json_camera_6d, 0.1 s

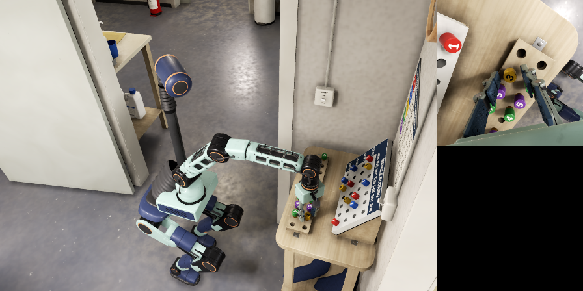R 362 280 1534, 11 73 68, -92 34 -21, 45. Base. Camera 2115, -10 -73 -68
{"arm": {"position": [0.362, 0.280, 1.534], "rotation": [0.385, 0.595, -0.705, -0.916, 0.340, -0.212], "gripper": 0.045}, "base": [0.000, 0.000, 0.000]}

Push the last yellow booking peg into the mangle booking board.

{"arm": {"position": [0.362, 0.279, 1.534], "rotation": [0.385, 0.595, -0.705, -0.916, 0.340, -0.213], "gripper": 0.005}, "base": [0.000, 0.000, 0.000]}
